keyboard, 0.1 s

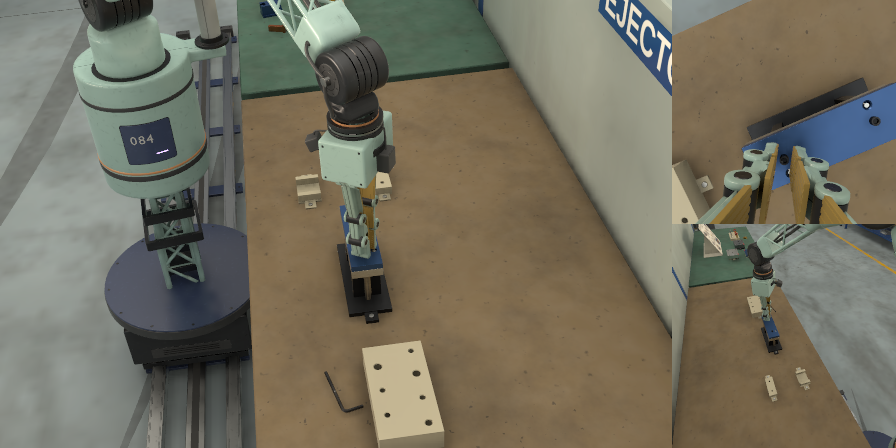R -20 946 1131, 0 100 0, 42 0 91, 15. Base. Camera 1944, -5 62 78, 100 7 0

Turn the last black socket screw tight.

> q9
